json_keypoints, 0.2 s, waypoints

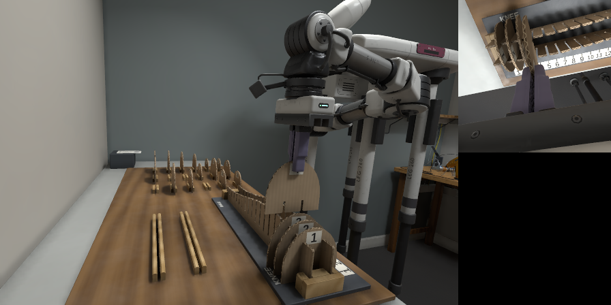R 591 423 203, 0 0 -100, 0 -100 0, 3. Base. Camera 842 786 286, -31 -94 -16, -95 30 5
{"arm": {"points": [590.4, 422.6, 323.4, 590.7, 434.1, 203.4, 590.8, 411.5, 203.3]}, "base": [0.0, 0.0, 0.000]}

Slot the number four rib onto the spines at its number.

{"arm": {"points": [591.0, 422.9, 320.8, 591.1, 432.5, 200.8, 591.2, 412.5, 200.9]}, "base": [0.0, -0.1, -0.001]}
